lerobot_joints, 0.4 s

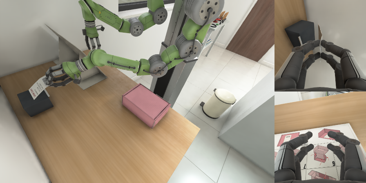R joints 9 -32 82 68 107 163 -4, 428 -252 161, 0 0 -100, -22 98 0, 36, tips 18 -26 147, 18 26 147, -18 26 147, -18 -25 147. L joints -23 -3 36 69 141 45 25, 700 12 173, 92 -8 -37, 38 11 92, 0, tips 18 7 146, 18 -4 146, -18 -4 147, -18 7 146. Torso joints 738. Base. Camera 591 587 619, -40 -57 -72, -88 47 11
{"right_j1.pos": 8.7, "right_j2.pos": -32.0, "right_j3.pos": 81.9, "right_j4.pos": 68.1, "right_j5.pos": 106.6, "right_j6.pos": 162.8, "right_j7.pos": -4.4, "right_grip.pos": 29, "right_thumb_x.pos": 18.2, "right_thumb_y.pos": -25.9, "right_thumb_z.pos": 146.9, "right_index_x.pos": 18.4, "right_index_y.pos": 26.1, "right_index_z.pos": 146.7, "right_middle_x.pos": -18.4, "right_middle_y.pos": 25.9, "right_middle_z.pos": 146.9, "right_ring_x.pos": -18.4, "right_ring_y.pos": -25.5, "right_ring_z.pos": 146.8, "left_j1.pos": -23.0, "left_j2.pos": -2.7, "left_j3.pos": 36.0, "left_j4.pos": 69.4, "left_j5.pos": 141.2, "left_j6.pos": 44.9, "left_j7.pos": 25.3, "left_grip.pos": 0, "left_thumb_x.pos": 18.4, "left_thumb_y.pos": 6.8, "left_thumb_z.pos": 145.6, "left_index_x.pos": 18.4, "left_index_y.pos": -4.3, "left_index_z.pos": 146.4, "left_middle_x.pos": -18.4, "left_middle_y.pos": -4.0, "left_middle_z.pos": 146.5, "left_ring_x.pos": -18.4, "left_ring_y.pos": 6.9, "left_ring_z.pos": 145.7, "t1.pos": 738.2, "forward.pos": 0.0, "left.pos": 0.0, "turn_left.pos": 0.0}

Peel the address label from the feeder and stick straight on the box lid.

{"right_j1.pos": 8.7, "right_j2.pos": -32.2, "right_j3.pos": 82.0, "right_j4.pos": 68.3, "right_j5.pos": 106.6, "right_j6.pos": 162.8, "right_j7.pos": -4.4, "right_grip.pos": 29, "right_thumb_x.pos": 18.1, "right_thumb_y.pos": -26.3, "right_thumb_z.pos": 146.9, "right_index_x.pos": 18.4, "right_index_y.pos": 25.7, "right_index_z.pos": 147.1, "right_middle_x.pos": -18.4, "right_middle_y.pos": 25.8, "right_middle_z.pos": 147.0, "right_ring_x.pos": -18.4, "right_ring_y.pos": -25.8, "right_ring_z.pos": 146.9, "left_j1.pos": -23.0, "left_j2.pos": -2.7, "left_j3.pos": 36.0, "left_j4.pos": 69.4, "left_j5.pos": 141.1, "left_j6.pos": 45.0, "left_j7.pos": 25.3, "left_grip.pos": 0, "left_thumb_x.pos": 18.4, "left_thumb_y.pos": -3.7, "left_thumb_z.pos": 140.9, "left_index_x.pos": 18.4, "left_index_y.pos": 16.3, "left_index_z.pos": 134.5, "left_middle_x.pos": -18.4, "left_middle_y.pos": 16.1, "left_middle_z.pos": 135.1, "left_ring_x.pos": -18.4, "left_ring_y.pos": -10.9, "left_ring_z.pos": 136.3, "t1.pos": 738.2, "forward.pos": -1.4, "left.pos": 0.4, "turn_left.pos": 0.2}
